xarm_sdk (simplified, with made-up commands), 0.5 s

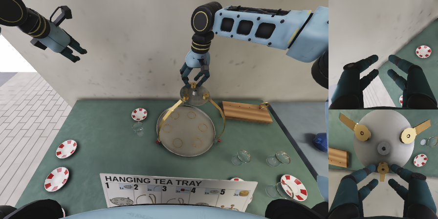R 540 -119 299, 0 0 -100, -9 100 0, 31, tips 18 -24 131, 19 23 131, -19 19 130, -19 -19 130. L 579 327 409, 64 0 -77, -54 -71 -45, 21, tips 19 18 131, 19 -18 131, -19 -18 131, -19 18 131. Base. Head 0 52. Camera 129 1 634, 61 0 -79, 0 -100 0
right.set_servo_cartesian([539.7, -119.1, 299.0, -179.8, -0.1, -174.7])
right.set_gripper_position(233)
right.move_thumb(18.4, -23.5, 130.8)
right.move_index(18.6, 23.4, 131.2)
right.move_middle(-18.6, 19.2, 130.0)
right.move_ring(-18.6, -19.4, 130.0)
left.set_servo_cartesian([579.4, 327.2, 408.8, -149.4, -26.9, -52.5])
left.set_gripper_position(156)
left.move_thumb(19.1, 18.5, 131.0)
left.move_index(18.6, -18.2, 131.2)
left.move_middle(-18.6, -18.3, 130.6)
left.move_ring(-18.6, 17.6, 130.8)
base.move(0.0, 0.0, 0.0)
head.move(0.0, 52.1)

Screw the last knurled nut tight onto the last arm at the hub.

right.set_servo_cartesian([530.4, -103.4, 298.6, -179.8, 0.0, -117.1])
right.set_gripper_position(229)
right.move_thumb(18.5, -23.1, 130.8)
right.move_index(18.6, 24.1, 131.2)
right.move_middle(-18.6, 22.8, 131.0)
right.move_ring(-18.6, -22.2, 131.0)
left.set_servo_cartesian([579.4, 327.0, 408.8, -149.4, -26.9, -52.5])
left.set_gripper_position(157)
left.move_thumb(19.1, 18.6, 131.1)
left.move_index(18.6, -18.9, 131.3)
left.move_middle(-18.6, -18.9, 130.6)
left.move_ring(-18.6, 17.6, 130.9)
base.move(0.0, 0.1, 0.0)
